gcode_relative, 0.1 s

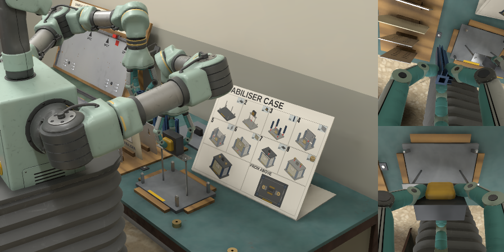R 461 75 173, 0 0 -100, -41 -91 0, 47, tips 0 -31 145, 26 14 146, -30 17 146. L 445 242 267, 1 1 -100, 78 -63 0, 12, tips 0 15 145, 10 -6 145, -13 -7 145. Base. Camera -308 -1259 909, 48 78 -41, 84 -53 -3

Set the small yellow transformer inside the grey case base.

T1 G91 G1 X-0.3 Y0.2 Z-1.9 A0.0 B0.0 C0.0 S32.5
T2 G91 G1 X0.0 Y0.0 Z0.0 A0.0 B0.0 C0.0 S21.9
